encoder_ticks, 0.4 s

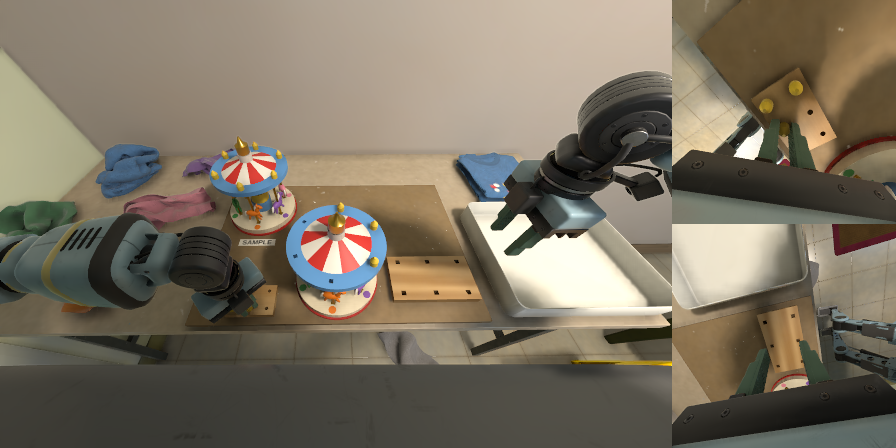R joints 136 65 -105 124 -80 90 -33, 403 -299 213, 0 0 -100, -100 -1 0, 43. L joints 97 51 -96 132 70 -83 -52, 340 192 39, -1 -1 -100, 71 -71 0, 14. Torso joints 430. Base. Head 0 51. Camera 177 0 534, 62 0 -78, 0 -100 0
3594,2789,857,3457,1143,3067,1670,43,3151,2631,957,3555,2839,1105,1457,14,430,0,0,2048,2048,2634

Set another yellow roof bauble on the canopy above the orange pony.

3594,2789,857,3457,1143,3067,1670,43,3158,2632,964,3559,2851,1099,1457,0,430,0,0,2048,2048,2633
